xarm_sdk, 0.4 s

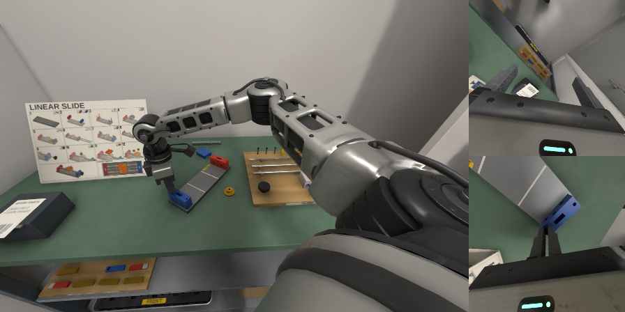R 501 -146 63, 0 0 -100, -95 31 0, 7. L 420 262 301, 0 0 -100, 0 100 0, 110. Base. Head -43 36. Camera 104 -60 444, 59 -55 -59, -68 -73 0
right.set_servo_cartesian([500.8, -146.4, 63.0, -179.9, 0.0, -108.3])
right.set_gripper_position(55)
left.set_servo_cartesian([420.3, 261.7, 301.1, -180.0, 0.0, -179.9])
left.set_gripper_position(850)
base.move(0.0, 0.0, 0.0)
head.move(-42.9, 36.0)

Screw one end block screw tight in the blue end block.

right.set_servo_cartesian([501.0, -146.3, 63.6, -179.9, 0.0, -96.3])
right.set_gripper_position(171)
left.set_servo_cartesian([420.1, 261.7, 301.1, -180.0, 0.0, -179.9])
base.move(-0.1, 0.0, 0.0)
